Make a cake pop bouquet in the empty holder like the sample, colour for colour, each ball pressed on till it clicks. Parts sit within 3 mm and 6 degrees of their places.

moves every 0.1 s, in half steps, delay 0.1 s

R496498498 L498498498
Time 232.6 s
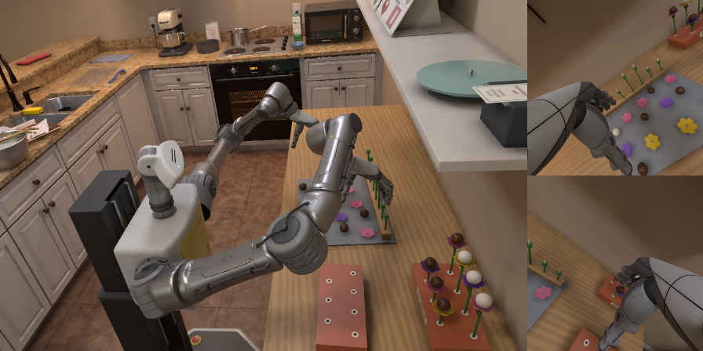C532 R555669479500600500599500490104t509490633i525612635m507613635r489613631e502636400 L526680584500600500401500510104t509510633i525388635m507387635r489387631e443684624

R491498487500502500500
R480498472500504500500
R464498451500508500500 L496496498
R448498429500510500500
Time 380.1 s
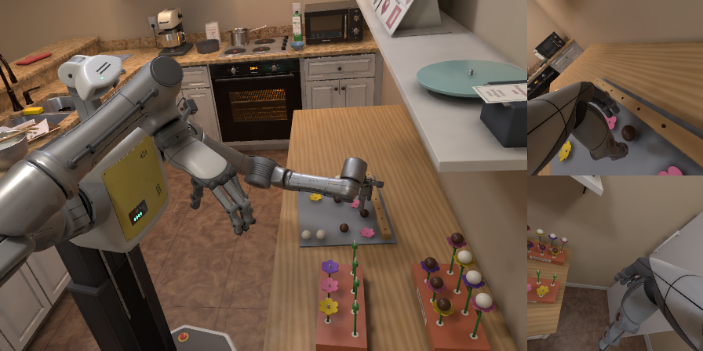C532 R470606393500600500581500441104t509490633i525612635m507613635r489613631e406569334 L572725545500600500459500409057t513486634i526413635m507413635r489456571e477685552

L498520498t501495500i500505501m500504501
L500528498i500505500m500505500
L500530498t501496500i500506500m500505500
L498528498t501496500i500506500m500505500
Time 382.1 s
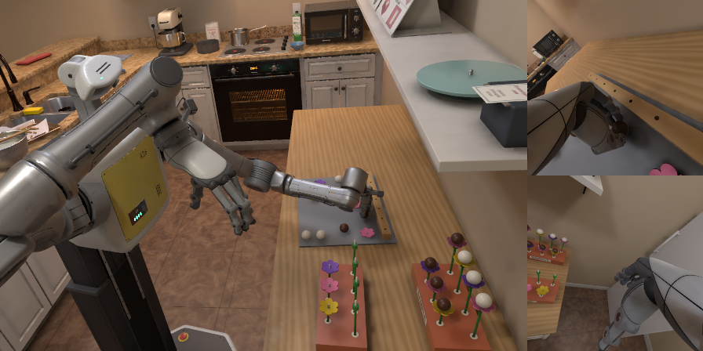C532 R470606393500600500581500441104t509490633i525612635m507613635r489613631e406569334 L572734545500600500459500409021t515471634i527434636m507433635r489456566e477687549

L498484500500502500500t501485496r500499497
L496472498500506500500t501485496r500499497
L487466485500512500500t501485496m499505498r500499497
L477464470500516500500t501485496i498509497
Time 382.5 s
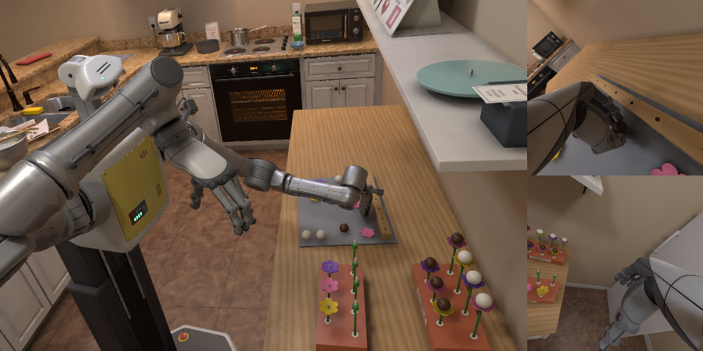C532 R470606393500600500581500441104t509490633i525612635m507613635r489613631e406569334 L572730544500600500456500410020t515470634i526434636m507433635r489455563e476687551

L468464453500520500500t501484496i498510497r500499498e487508513
L463464443500524500500t501483495i498511497m500505498
L458468434500528500500t501483495r499498499
L454470430500528502500t501483495
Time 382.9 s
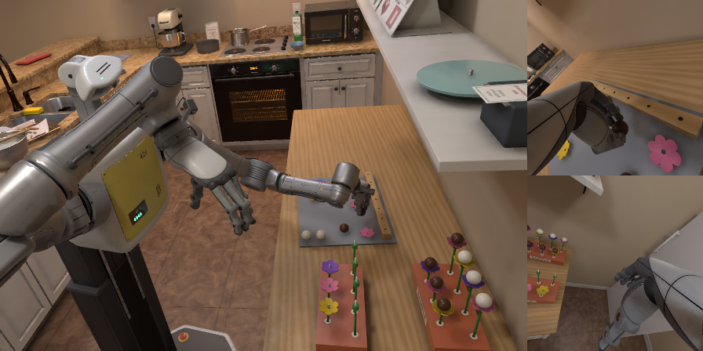C532 R470606393500600500581500441104t509490633i525612635m507613635r489613631e406569334 L565723534501600501442501418020t515470634i526434636m506434634r489454560e472690554

L450472425500530502500t500484495
L449472421498532502500t500484496e488510497
L449472421498534500500t500484496e492506497
L449472421500534500500t500484496e495506494
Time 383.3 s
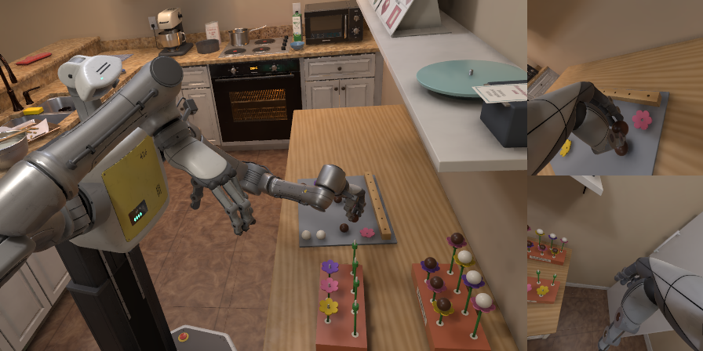C532 R470606393500600500581500441104t509490633i525612635m507613635r489613631e406569334 L555717517500600500425501433019t515470634i526434636m506434634r488453560e469693553

L449472421500536502500t500484495
L449472421500536502500t500484495
L449472421498536502500t500484495
L449472419498538502500t500484495
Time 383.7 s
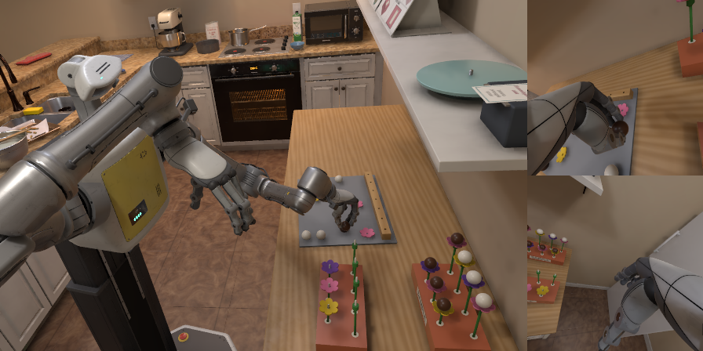C532 R470606393500600500581500441104t509490633i525612635m507613635r489613631e406569334 L546712502501600501412501452019t515470634i526434636m506434634r488453560e468694552

L449472421500538502500t500484495e510498483
L448472423500538500500t500484496e514494481
L449472421498538500500t499484496e512496477
L449472419498536502500t499484496e515496469
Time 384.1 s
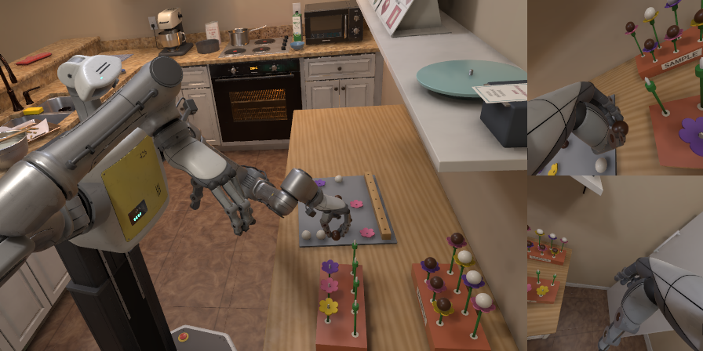C532 R470606393500600500581500441104t509490633i525612635m507613635r489613631e406569334 L535706485501600501402501479019t515470634i526434636m506434634r488453560e469694548

L449474419500536502500t499484495
L451474419500536500500t499484495
L455476418498534500500t499484495
L461476416498532502500t499484495
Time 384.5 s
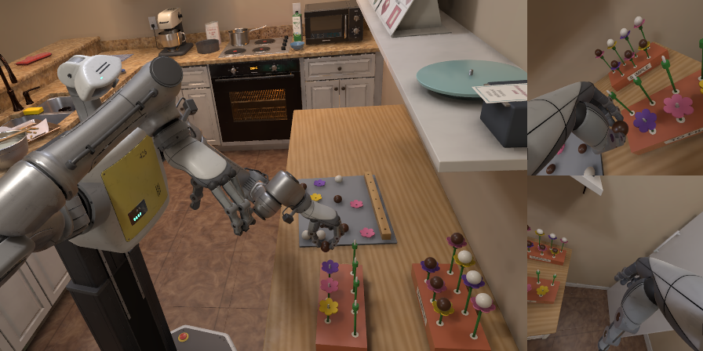C532 R470606393500600500581500441104t509490633i525612635m507613635r489613631e406569334 L524700465501600501400501509019t515470634i526434636m506434634r488453560e473693539

L467482413500532502500t499484495e524486450
L478486412500530500500t499484495e527482448
L488492411498528500500t499484495e523482446
L496496409498526502500t499484496e519480443
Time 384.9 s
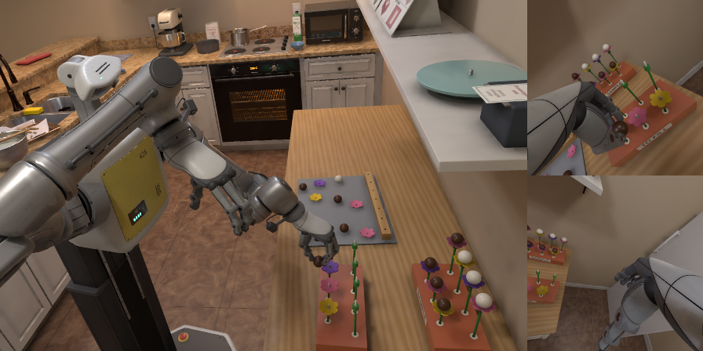C532 R470606393500600500580500441104t509490633i525612635m507613635r489613631e406569334 L518697446501600501405500531019t515470634i526434636m506434634r488453560e478690527

L505502416498522502500t499484496e518478449
L513506423498520500500t499484495i498511496
L515506441498516500500t499484495
L513506461498510500500t498484495
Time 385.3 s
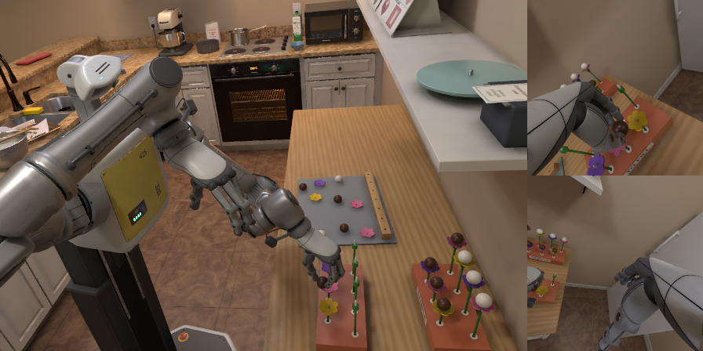C532 R470606392500600500581500441104t509490633i525612635m507613635r489613631e406569334 L519698429500600501411499545019t515470634i526434636m506434634r488453560e481686518

L508502483t498484495
L502500498t498484496
Lt498484496
L500498504498500498500t498484496m500504499
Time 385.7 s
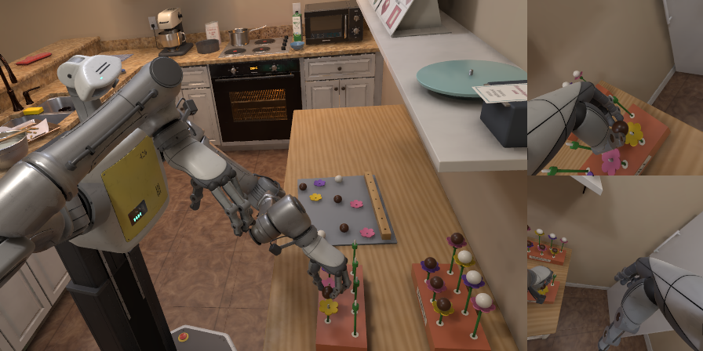C532 R470606393500600500581500441104t509490633i525612635m507613635r489613631e406569334 L521699423500600501413499549019t515470634i527435636m506434634r488453560e482685515

Lt498483496
Lt498483495
Lt498483495
Lt498484495
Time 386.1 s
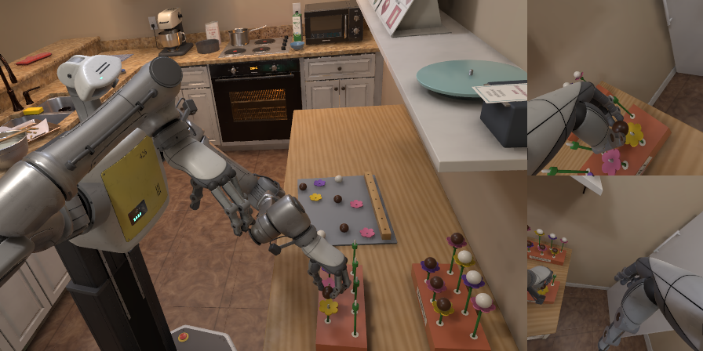C532 R470606393500600500581500441104t509490633i525612635m507613635r489613631e406569334 L521699424501600500413500549019t515470634i527435636m507434635r488453560e482685515

L497498506t498484495
Lt498484495
Lt498484495
Lt498484495
